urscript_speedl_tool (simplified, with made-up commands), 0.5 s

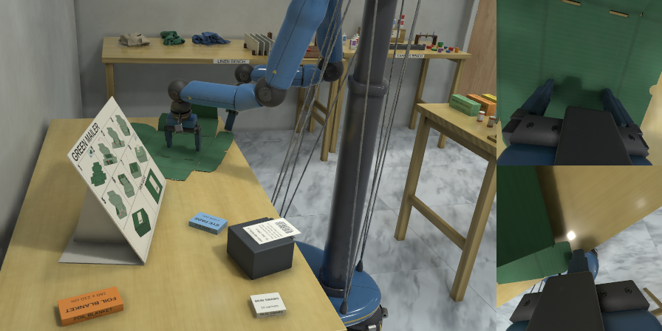R -36 652 1810, -22 97 3, 16 0 99, 0. L -186 653 1599, 4 96 27, 99 0 -16, 94. Base. Camera 671, 3 41 91, 100 -6 0

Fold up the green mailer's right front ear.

right: speedl(in_tool([-0.001, -0.012, 0.012, 0.00, 0.00, 0.00]), a=5)
right: rq_move(254)
left: speedl(in_tool([-0.001, 0.000, 0.004, 0.00, 0.00, 0.00]), a=5)
left: rq_move(0)
set_base([0.000, 0.000, -0.002])
